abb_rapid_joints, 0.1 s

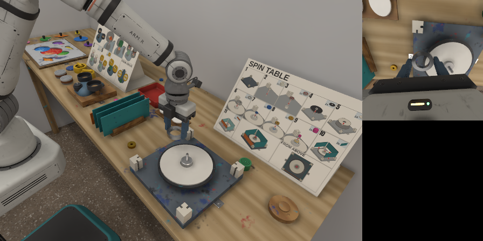R joints 48 28 103 0 49 -45, 408 -389 958, 0 1 -100, -6 -100 -1, 57. Torso joints 490. Base. Camera -61 -725 1443, 66 44 -61, 58 -81 4
MoveAbsJ [48.4,27.9,103.3,0.5,49.3,-45.4], vmax, fine, tool0;
g_MoveTo 57.2;
Set_torso [490.2];
Set_base [0.0,0.0,0.0];

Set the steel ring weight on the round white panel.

MoveAbsJ [53.3,29.1,99.0,-0.4,52.1,-42.8], vmax, fine, tool0;
g_MoveTo 47.3;
Set_base [0.1,0.0,0.0];
